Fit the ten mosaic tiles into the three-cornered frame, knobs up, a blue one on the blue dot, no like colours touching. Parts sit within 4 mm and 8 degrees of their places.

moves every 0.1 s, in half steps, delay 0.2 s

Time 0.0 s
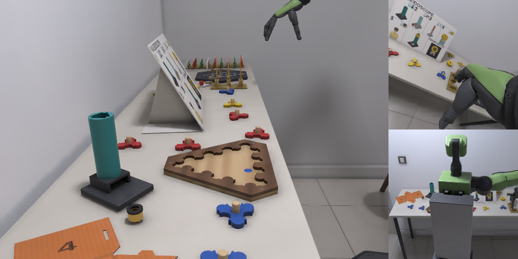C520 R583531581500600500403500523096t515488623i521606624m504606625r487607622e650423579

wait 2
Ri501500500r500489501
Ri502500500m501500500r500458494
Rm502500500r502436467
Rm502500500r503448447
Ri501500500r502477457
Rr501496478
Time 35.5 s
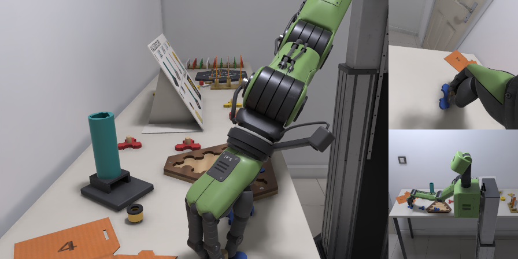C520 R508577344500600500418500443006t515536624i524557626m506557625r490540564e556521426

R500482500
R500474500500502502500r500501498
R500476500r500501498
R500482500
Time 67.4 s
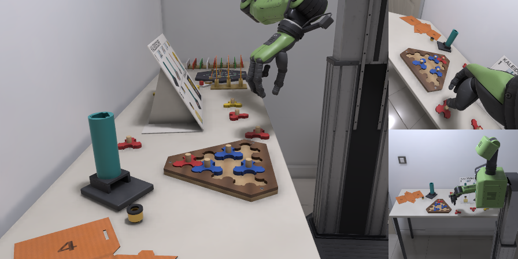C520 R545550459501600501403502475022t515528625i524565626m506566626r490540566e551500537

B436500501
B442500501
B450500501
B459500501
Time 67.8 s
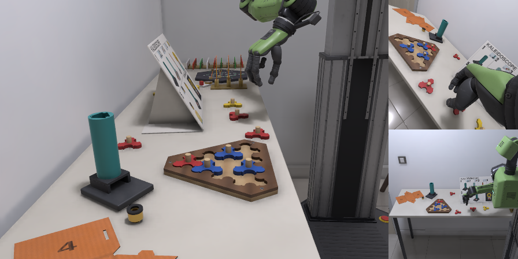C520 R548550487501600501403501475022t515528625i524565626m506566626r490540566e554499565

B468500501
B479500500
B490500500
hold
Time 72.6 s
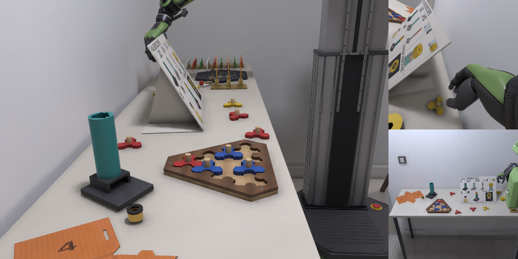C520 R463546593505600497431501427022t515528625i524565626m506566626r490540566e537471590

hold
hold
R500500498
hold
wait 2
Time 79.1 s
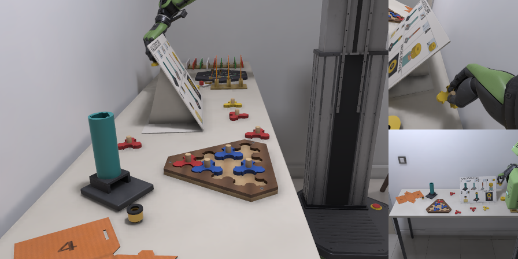C520 R462546592505600497431501428006t515536624i523557625m506557625r490542557e536472589

hold
hold
R502498500
R510500503502494500500
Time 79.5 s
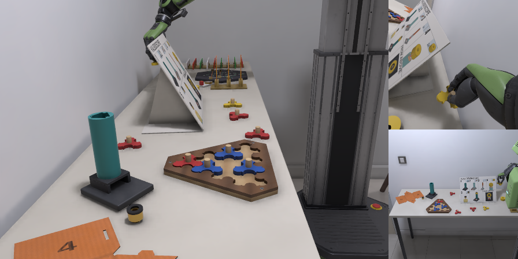C520 R463546592505600497431501428006t515536624i523557625m506557625r490542557e537471590

R521504510502486498500
R537506517502476496500t500507498i500496499m499496498r500501499
R554508522502464496500
R570508520500452494500
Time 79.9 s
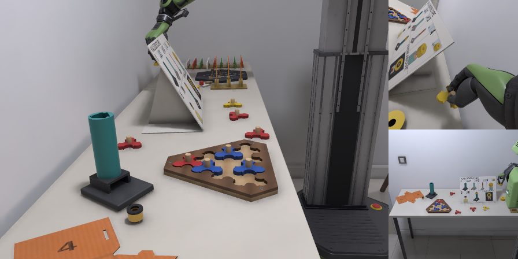C520 R465547593506600498436502423006t515536624i523557625m506557625r490542557e537471590

R582510518497444492500
R587510509493442493500
R590510499487440493500
R591508489481440493500
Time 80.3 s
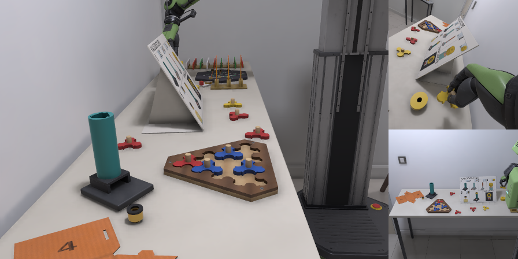C520 R480549597510600500467504406005t515536624i524556625m506557625r490543556e539471594

R595508478477440492500
R597510458473442490500
R599512440471444488500
R596516420473450488500
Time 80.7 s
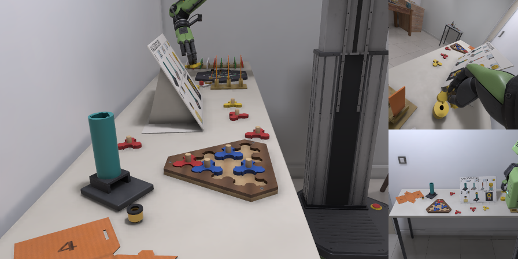C520 R499551594516598492509490401005t515536624i524556625m505557625r490543556e541470599

R593516404475458490500
R586520393479466492500
R577520385486474495500
R564518378496482498500
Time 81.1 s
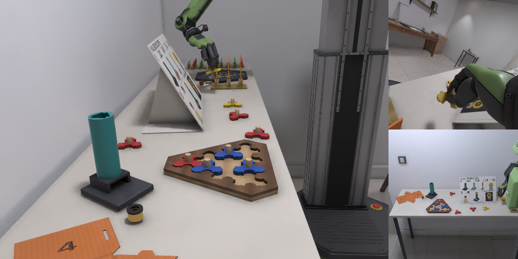C520 R519555577528594481539470413005t515536624i524556625m505557625r490543556e539465599

R556514371506486500500
R549510366514492505500
R545506366523498508500
R544506374529508512500
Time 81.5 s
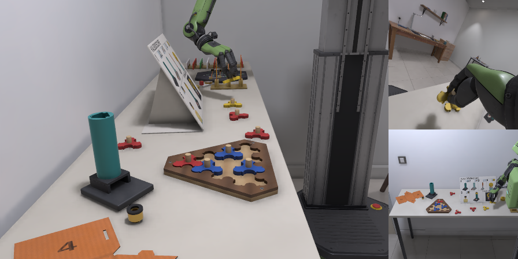C520 R532559551531594484550469419005t515536624i524556625m505557625r490543556e534461593

R545506386531516516500
R541508406530526518500
R536508427526532522500
R530510449522540522500
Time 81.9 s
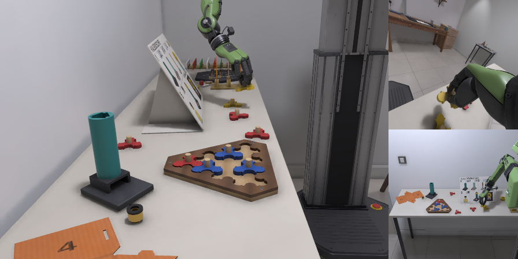C520 R541560527522597502546492412005t515536624i524556625m505557625r490543556e528453578

R527506468520546522500
R521504486516552523500
R518500503512556521500
R513498517507560517500
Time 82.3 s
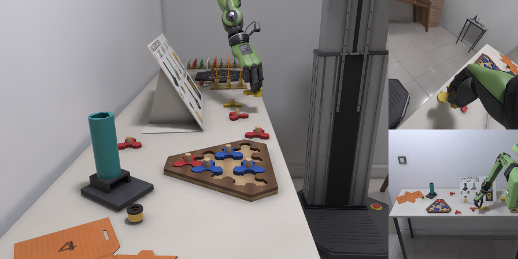C520 R547562518510598514518512402005t515536624i524556625m505557625r490543556e525449569

R510496527505564514500
R507496538505564510500
R504496544503564508500
R502498548502564506500e521530559
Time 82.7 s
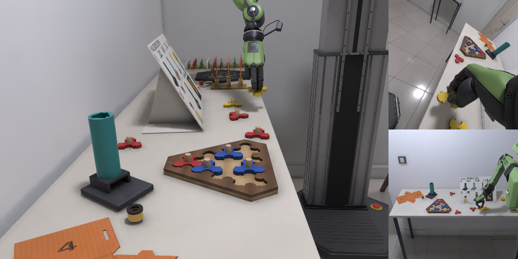C520 R549561521506598517473518405005t515536624i524556625m505557625r490543556e527451574

R502500552502564504500e525530556
R502502556502564504500e526530554
R503502560500564504500
R503502564500566504500
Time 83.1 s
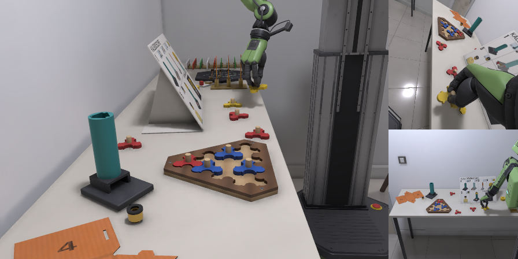C520 R550561531510598515433517428005t515536624i524556625m505557625r490543556e531457586

R503502566500564504500
R503504568500564506500
R505504568501564508500
R506504570501564510500
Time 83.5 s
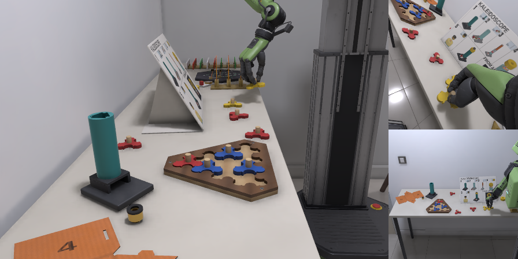C520 R551562544513599509407515466005t515536624i524556625m505557625r490543556e538463597

R506504572501564510500
R508504574501564512500
R508504572503562514500
R507502568503558516500
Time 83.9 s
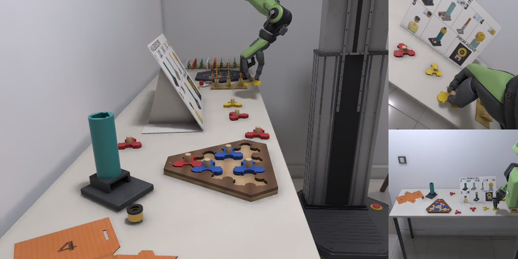C520 R552562559509599504401509512005t515537624i524556625m505557625r490543556e547469608

R507502560501554516500
R506502544501540514500
R504502526503524508500
R501500512502510504500
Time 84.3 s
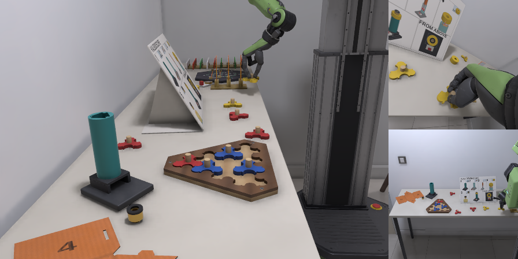C520 R553563572499600503414498550005t515537624i524556625m505557625r490543556e556474615

hold
R500500500
Rt500506498i499496498
hold
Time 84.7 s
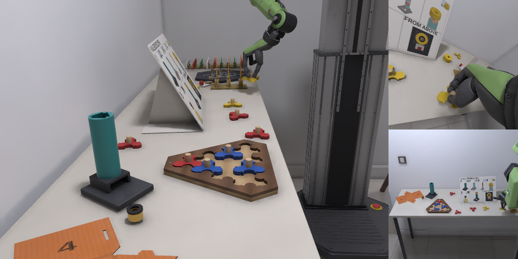C520 R553563574497600504418495556005t515536624i524556625m505557625r490543556e559476617

B505500501
B514500501
B524500500
B534500500
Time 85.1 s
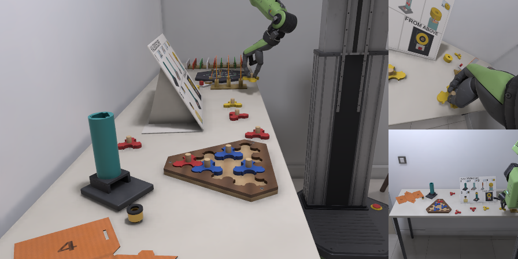C520 R553563574497600504417495556005t515536624i524556625m505557625r490543556e559476616

B543500500
B551500500
B557500500
B563500500
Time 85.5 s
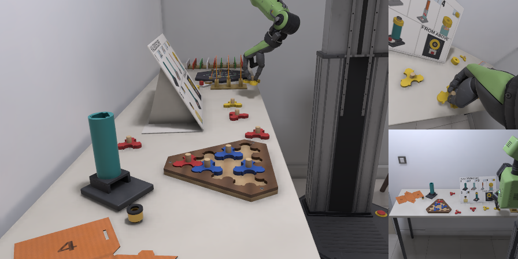C520 R552563558497600504417495556005t515536624i524556625m505557625r490543556e558476603

B567500500
B570500500
B572500500
B572500500
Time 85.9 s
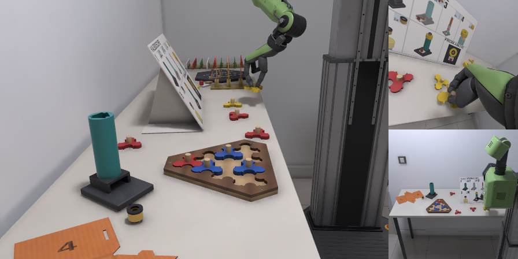C520 R549563532497600504417495556005t515536624i524556625m505557625r490543556e555476578

B571500500
B567500500
B563500500
B557500500
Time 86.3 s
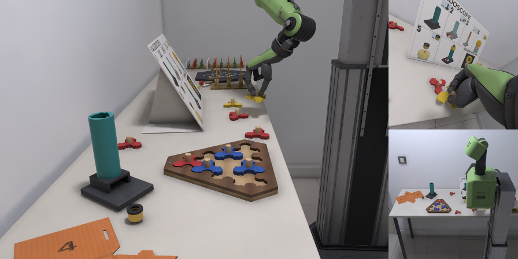C520 R546563502497600504417495556005t515536624i524556625m505557625r490543556e553476548

B550500500
B542500500
B534500500
B524500500
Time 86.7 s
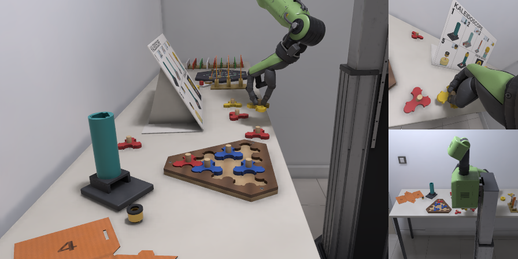C520 R544563479497600504417495556005t515536624i524556625m505557625r490543556e550476524

B514500500
hold
hold
hold
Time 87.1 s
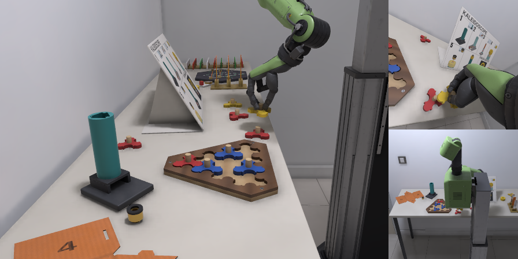C520 R543563470497600504417495556005t515536624i524556625m505557625r490543556e549476513

hold
hold
R495498486500496500500
R490498475500490500500
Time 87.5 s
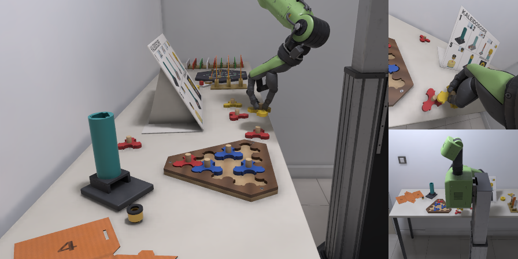C520 R543563471497600504417495556005t515536624i524556625m505557625r490543556e549476513

R480496453500480498500
R470494430500470498500
R460492407502460500500
R455490391502456500500
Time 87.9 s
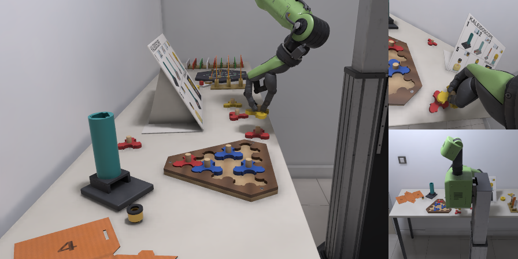C520 R540563464497600504412496547005t515536624i524556625m505557625r490543556e547477510

R452492381500452502500
R450494380500452502500
R448498378498452502500
R448502378498452502500
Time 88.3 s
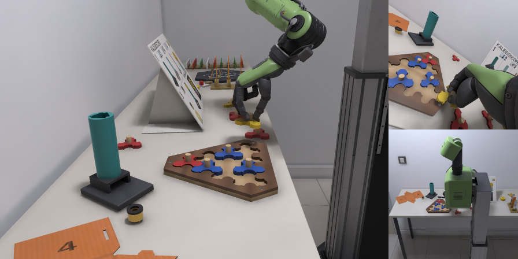C520 R531561441496600504402495517005t515536624i524556625m505557625r490543556e540480500

R448508378498452502500
R451514384496456502500
R461528411496466498500
R473542442498476496500
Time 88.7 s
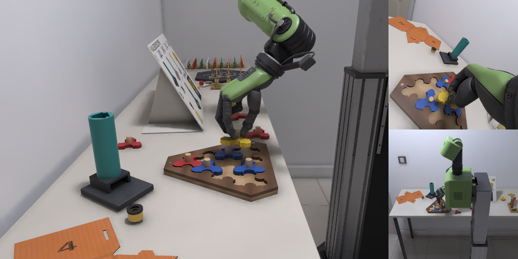C520 R520563416494600502402494483005t515536624i524556625m505557625r490543556e537486489

R486538473500488496500
R495526492
R500512500500500498500
hold
